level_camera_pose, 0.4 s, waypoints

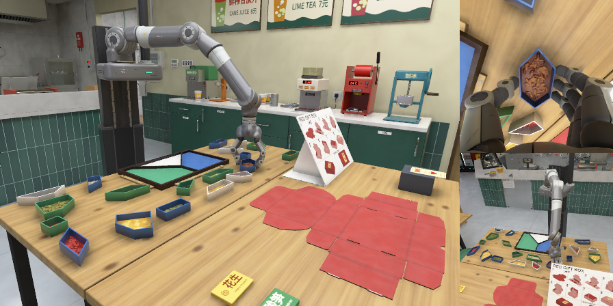R 93 407 1275, 2 100 0, 99 -2 -14, 66, tips 0 -46 176, 30 44 178, 0 44 178, -30 44 178. Base. Camera 448, 1 28 96, 100 -2 0
R523602569502600500599498486066t500500500i500500500m500500500r500500500 B500500500

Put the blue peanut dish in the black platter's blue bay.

R523601569502600500599498486050t500510499i500493500m500493500r500493500
